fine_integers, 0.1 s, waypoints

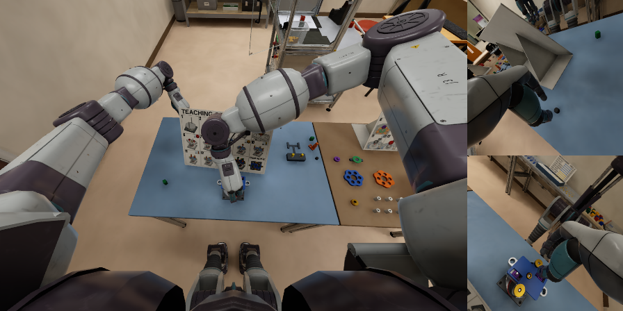R 297 4 161, 4 0 -100, -97 -23 -4, 29, tips 22 33 153, 34 82 154, 9 83 154. L 727 277 70, -1 -1 -100, 68 73 -1, 15, tips 21 -33 153, 23 -83 155, 9 -54 93. Base. Head 0 60. Camera 100 0 747, 50 0 -87, 0 -100 0
29736,360,16083,-24402,19375,-384,2864,2151,3339,15313,3367,8236,15442,905,8250,15441,72721,27682,7031,-11492,-29209,124,1494,2139,-3305,15325,2282,-8288,15490,882,-5389,9281,0,0,0,-6,10511

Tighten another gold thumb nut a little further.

29766,373,15284,-25815,17215,-561,2908,2169,3348,15314,3368,8229,15444,959,8248,15465,72785,27703,7122,-11422,-29249,77,1476,2123,-3285,15302,2285,-8309,15449,878,-5388,9289,-25,-16,1,-68,10478
